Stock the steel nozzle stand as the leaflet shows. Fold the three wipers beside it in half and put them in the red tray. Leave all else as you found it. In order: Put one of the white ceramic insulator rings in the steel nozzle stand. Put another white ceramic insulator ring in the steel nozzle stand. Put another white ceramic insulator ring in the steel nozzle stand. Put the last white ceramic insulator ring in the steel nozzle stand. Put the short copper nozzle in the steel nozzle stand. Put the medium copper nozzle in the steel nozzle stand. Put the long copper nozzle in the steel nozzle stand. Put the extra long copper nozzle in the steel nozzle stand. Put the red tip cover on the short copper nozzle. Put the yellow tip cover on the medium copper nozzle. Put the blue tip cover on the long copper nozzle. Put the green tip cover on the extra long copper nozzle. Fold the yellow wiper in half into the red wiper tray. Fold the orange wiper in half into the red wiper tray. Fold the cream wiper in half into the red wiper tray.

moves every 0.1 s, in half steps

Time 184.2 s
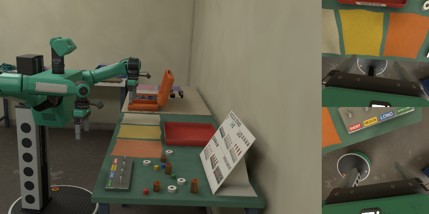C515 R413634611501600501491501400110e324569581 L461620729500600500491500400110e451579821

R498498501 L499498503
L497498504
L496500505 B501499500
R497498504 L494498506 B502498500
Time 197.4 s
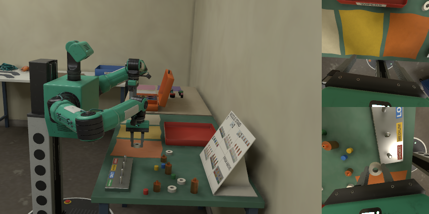C515 R474652629501600500400501498036e433600544 L462620729500600500491500400110e463583820

R440496490
R449498494
R459498496
R476498498
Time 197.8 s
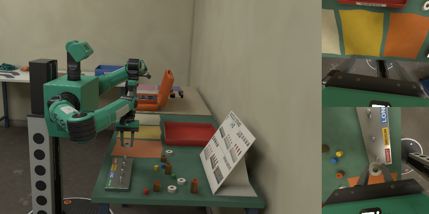C515 R463652627501600500400501498036e426601541 L462620729499600500491500400110e463583820

hold
R498498501
hold
R498500501
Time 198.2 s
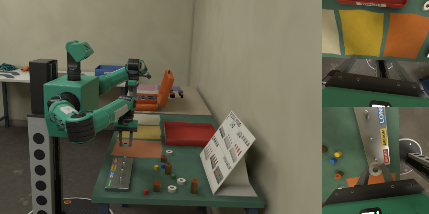C515 R462652627500600500400500498036e426601540 L462620729499600500491500400110e463583820

R497510499
R497524499
R499534498
R497538499
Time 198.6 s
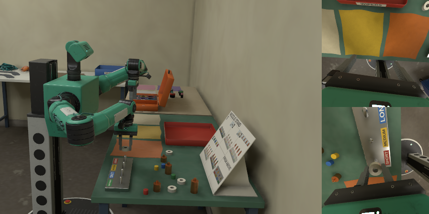C515 R462658626500600500400500498036e426603540 L462620729499600500491500400110e463583820

R497536499
R496528497e499508498
R496516497
hold
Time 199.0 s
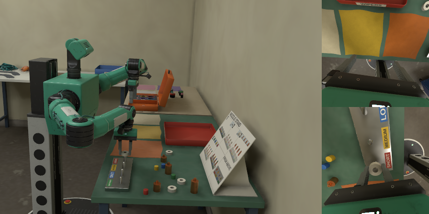C515 R462663626500600500400500498036e425605540 L462621729499600500491500400110e463581820

hold
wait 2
R498498501
R498502501
R499506503
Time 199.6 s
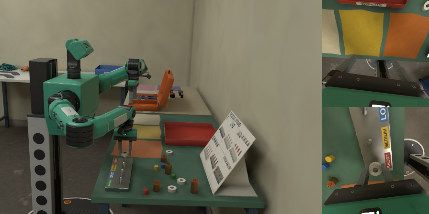C515 R462664626500600500400500498036e425605540 L462620729499600500491500400110e463582820

R498512501
R498516501
R498518501
R498520501
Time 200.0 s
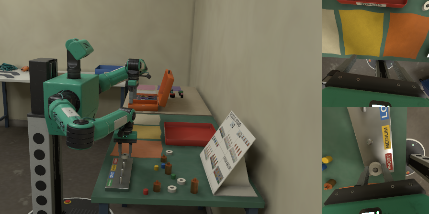C515 R462667626500600500400500498036e426607540 L462620729499600500491500400110e463582820

R498520501
R498520501
R498516501
R497514499
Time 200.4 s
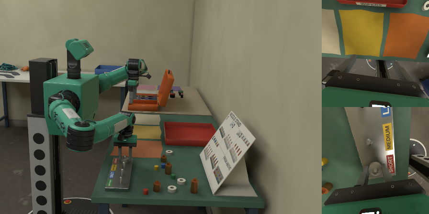C515 R462672626500600500400500498036e426609540 L462620729499600500491500400110e463582820

R497508499
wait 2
R498510501
hold
R500514500
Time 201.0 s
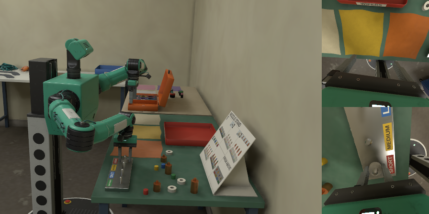C515 R462672626500600500400500498036e426610540 L461620729499600500491500400110e463582820

R499516498
R499518498
hold
hold
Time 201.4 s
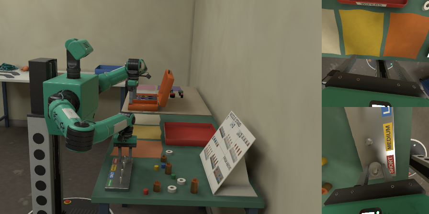C515 R462672626501600500400501497036e426610540 L461621729499600500491500400110e463582820

hold
R500514500
R500510500
R500506500
R499502498
R499498498
